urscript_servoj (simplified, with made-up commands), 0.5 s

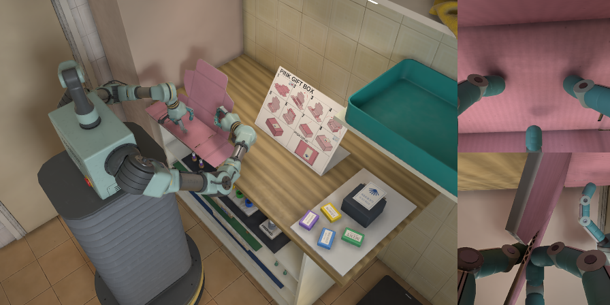R joints 44 10 -42 61 125 -64 -120, 589 96 899, 12 97 -21, -83 21 51, 1, tips 0 -12 143, 5 3 140, -6 5 141. L joints 41 40 -53 116 87 -121 38, 467 215 823, 24 0 -97, -50 86 -12, 64, tips 0 41 146, 34 -20 146, -35 -20 147. Torso joints 385. Base. Camera -184 -1024 2191, 38 53 -76, 77 -63 -5
right: servoj([0.7684, 0.1662, -0.7297, 1.0651, 2.1768, -1.1214, -2.0882])
right: rq_move(253)
right: set_thumb([0.000, -0.012, 0.143])
right: set_index([0.005, 0.003, 0.140])
right: set_middle([-0.006, 0.005, 0.141])
left: servoj([0.7072, 0.7032, -0.9174, 2.0219, 1.5099, -2.1050, 0.6707])
left: rq_move(139)
left: set_thumb([0.000, 0.041, 0.146])
left: set_index([0.034, -0.020, 0.146])
left: set_middle([-0.035, -0.020, 0.147])
set_torso([0.385])
set_base([0.000, 0.000, 0.0000])

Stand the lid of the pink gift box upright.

right: servoj([0.7427, 0.1674, -0.6802, 1.1020, 2.1853, -1.2470, -2.3576])
right: rq_move(250)
right: set_thumb([0.000, 0.004, 0.135])
right: set_index([-0.011, -0.006, 0.129])
right: set_middle([0.011, -0.006, 0.129])
left: servoj([0.6841, 0.7021, -0.9085, 2.0157, 1.4771, -2.0769, 0.6382])
left: rq_move(132)
left: set_thumb([0.000, 0.041, 0.147])
left: set_index([0.041, -0.018, 0.147])
set_base([0.000, 0.000, 0.0004])
